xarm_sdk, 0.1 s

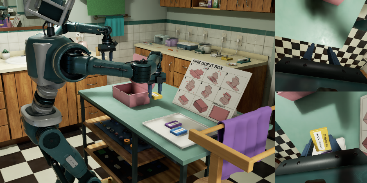R 487 -265 115, 1 0 -100, 99 -12 1, 49. L 487 276 197, -1 0 -100, -100 2 1, 44. Base. Camera -438 -1459 641, 53 78 -32, 83 -56 0
right.set_servo_cartesian([486.7, -265.1, 114.8, 179.6, -0.1, 83.4])
right.set_gripper_position(380)
left.set_servo_cartesian([487.3, 275.9, 197.1, 179.3, 0.1, -90.9])
left.set_gripper_position(337)
base.move(0.0, 0.0, 0.0)

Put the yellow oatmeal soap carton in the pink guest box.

right.set_servo_cartesian([477.9, -201.3, 117.8, 179.6, -0.1, 87.4])
right.set_gripper_position(291)
left.set_servo_cartesian([487.5, 276.0, 196.9, 179.3, 0.1, -90.9])
